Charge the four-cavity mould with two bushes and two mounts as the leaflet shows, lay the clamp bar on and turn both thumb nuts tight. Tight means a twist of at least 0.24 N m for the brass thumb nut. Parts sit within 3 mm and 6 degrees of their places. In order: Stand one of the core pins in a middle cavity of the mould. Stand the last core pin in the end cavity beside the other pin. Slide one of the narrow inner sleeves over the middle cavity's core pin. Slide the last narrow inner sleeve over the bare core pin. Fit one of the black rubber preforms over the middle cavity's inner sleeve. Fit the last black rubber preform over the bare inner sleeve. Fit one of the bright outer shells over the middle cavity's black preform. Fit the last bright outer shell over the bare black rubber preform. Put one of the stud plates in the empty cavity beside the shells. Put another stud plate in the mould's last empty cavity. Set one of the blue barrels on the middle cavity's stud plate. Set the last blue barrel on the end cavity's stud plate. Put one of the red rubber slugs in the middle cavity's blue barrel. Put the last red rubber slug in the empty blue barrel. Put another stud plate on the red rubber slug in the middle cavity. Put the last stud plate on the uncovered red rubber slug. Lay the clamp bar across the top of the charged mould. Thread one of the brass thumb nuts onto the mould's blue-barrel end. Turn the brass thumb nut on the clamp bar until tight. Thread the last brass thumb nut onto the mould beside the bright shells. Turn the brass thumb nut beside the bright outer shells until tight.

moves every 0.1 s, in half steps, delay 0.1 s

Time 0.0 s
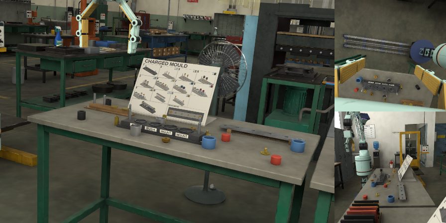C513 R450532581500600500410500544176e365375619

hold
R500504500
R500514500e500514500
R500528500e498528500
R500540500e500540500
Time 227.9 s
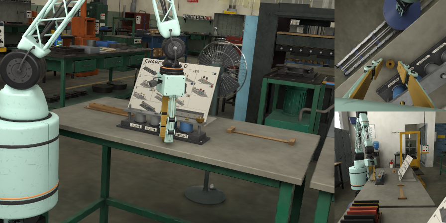C513 R506614627500600500472500596059e459421622

hold
hold
R500500500500500500464
hold
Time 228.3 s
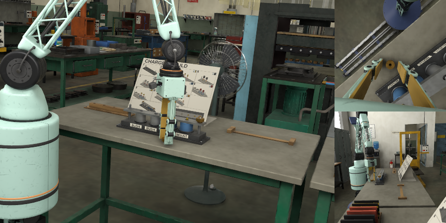C513 R505615627500600500472500596059e461421623

hold
hold
hold
hold
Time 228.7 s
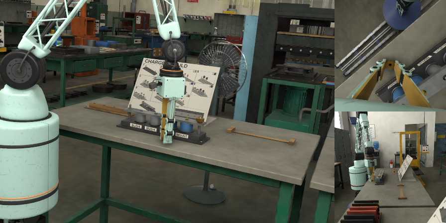C513 R505615627500600500472500596033e461421623

hold
hold
R500492500
R500482500
R496462504
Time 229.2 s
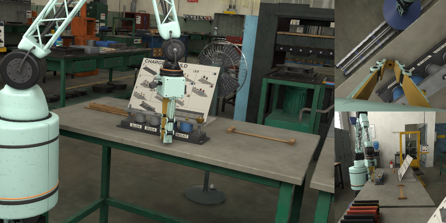C513 R506614627500600500472500596032e460421622

R491446511
R477436528500494500500
R468440541500486500500
R468456537500464502500
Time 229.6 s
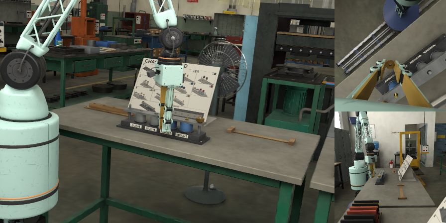C513 R502603631501600500469501595032e449414623

R477474528502442502500
R484486522502434504500
R482486522502432502500
R481486524502432502500
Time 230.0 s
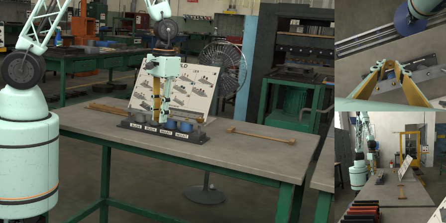C513 R497597637500600499434501575032e440410626

R479486526502432500500
R477488528500432502500
R475486528500432502500
R475486532502432500500
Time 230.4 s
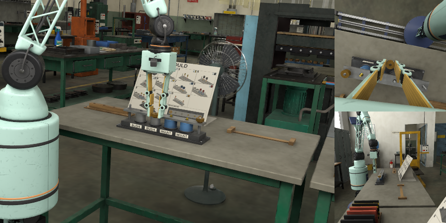C513 R492594643500600499405501532032e435408629

R473486531502432502500
R470488533502432502500
R472490535502434502500
R470488537502434502500
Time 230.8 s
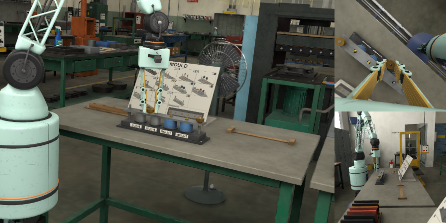C513 R487592650500600499402500482032e429406632

R470488537502432502500
R468490537502432502500
R468490537502434502500
R470488537504434502500
